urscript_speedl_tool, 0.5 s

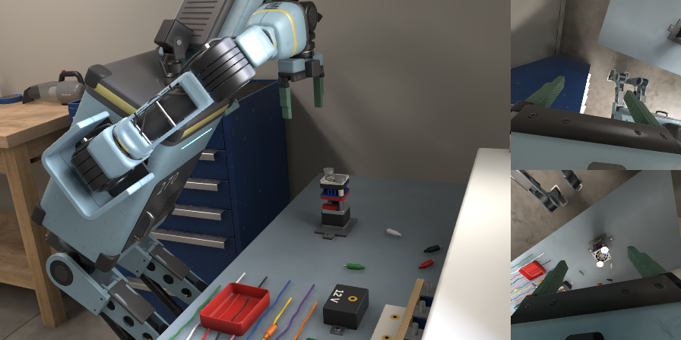R 88 305 1299, 0 100 0, 68 0 73, 110. L 84 257 1657, 0 100 0, -33 0 -94, 110. Base. Camera 599, -3 33 94, 100 9 0

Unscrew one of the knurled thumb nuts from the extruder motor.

speedl(in_tool([-0.048, 0.001, 0.049, 0.01, 0.01, 2.10]), a=5) # right
rq_move(0) # right
speedl(in_tool([0.000, 0.000, 0.000, 0.00, 0.00, 0.00]), a=5) # left
rq_move(0) # left
set_base([0.000, 0.000, 0.000])
